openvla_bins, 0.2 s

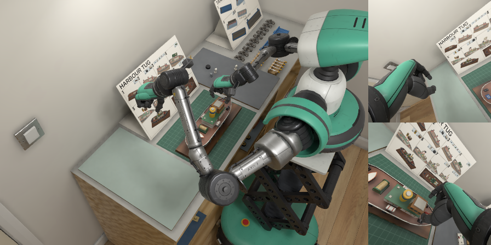R 158 -108 1398, 2 60 80, -84 -42 34, 32, tips 16 14 124, 15 80 126, 6 43 70, -10 42 60, -21 40 54. L -105 -53 1067, 1 63 77, 84 41 -35, 9, tips 15 -30 124, 15 -64 125, 6 -43 74, -10 -40 66, -22 -39 59. Base. Camera 1155, 0 -64 -77

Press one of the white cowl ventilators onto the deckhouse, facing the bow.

140 100 148 127 134 138 86 128 128 128 128 128 128 128 128 130 128 127 132 128 128 131 128 128 128 128 128 128 25 128 128 128 128 128 128 128 128 128 128 128 128 128 128 128 128 128 128
